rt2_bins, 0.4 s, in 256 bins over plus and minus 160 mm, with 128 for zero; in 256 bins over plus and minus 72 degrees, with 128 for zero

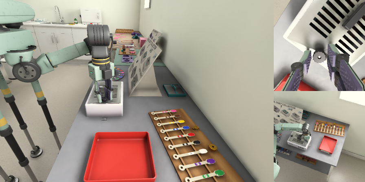R 657 -120 97, 0 0 -100, 65 76 0, 31. Base. Camera 830 -598 415, -6 86 -50, 99 10 5

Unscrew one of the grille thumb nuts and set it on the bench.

0 128 128 128 128 128 137 224 128 128 128
